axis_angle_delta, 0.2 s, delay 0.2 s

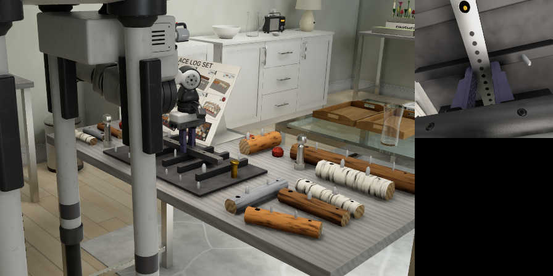R 575 250 49, 0 1 -100, -100 -1 0, 21. Base. Camera -425 -903 565, 65 69 -30, 73 -68 2

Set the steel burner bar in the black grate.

position: 0.0 -0.1 -0.2; rotation: 0.39 0.92 0.00 0.5; gripper: 3.6
base: 0.0 0.0 0.0
